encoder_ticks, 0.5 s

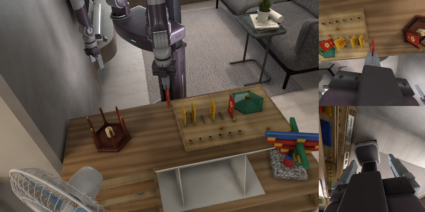R joints -14 26 32 120 0 1 13, 329 -117 170, 0 -1 -100, 0 -100 1, 94. L joints 55 11 26 106 -2 36 -11, 268 483 303, -2 1 -100, 67 -74 -2, 3. Torso joints 785. Base. Camera 769 1152 996, -40 -60 -70, -77 63 -10
1893,2346,2415,3413,2051,2058,2200,94,2669,2178,2344,3254,2030,2458,1919,3,785,0,0,2048

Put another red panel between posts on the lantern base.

1892,2345,2416,3413,2053,2058,2198,94,2445,2208,2322,3203,2042,2500,2033,0,785,0,0,2048
